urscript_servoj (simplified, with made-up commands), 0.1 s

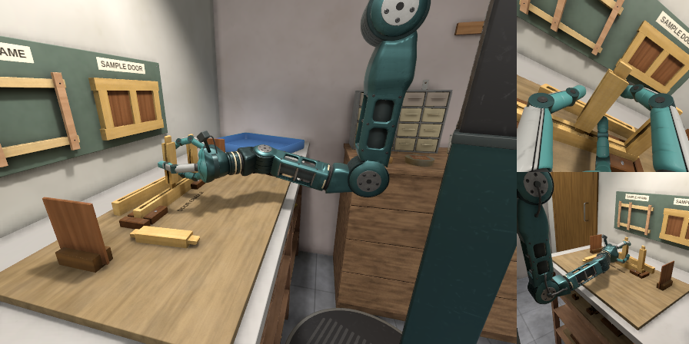R joints -26 -5 108 75 -41 20, 498 280 945, 90 43 0, 43 -90 0, 59, tips 0 -38 153, 32 19 152, -33 19 152. Torso joints 628. Base. Camera -72 597 1118, 61 -72 -32, -76 -65 -1
servoj([-0.4496, -0.0895, 1.8866, 1.3127, -0.7241, 0.3422])
rq_move(153)
set_thumb([0.000, -0.038, 0.153])
set_index([0.032, 0.019, 0.152])
set_middle([-0.033, 0.019, 0.152])
set_torso([0.628])
set_base([0.000, 0.000, 0.0000])

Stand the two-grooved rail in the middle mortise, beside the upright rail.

servoj([-0.4500, -0.0804, 1.9648, 1.2211, -0.7496, 0.4670])
rq_move(152)
set_thumb([0.000, -0.038, 0.152])
set_index([0.032, 0.019, 0.153])
set_middle([-0.034, 0.019, 0.152])
set_base([0.000, 0.000, 0.0001])
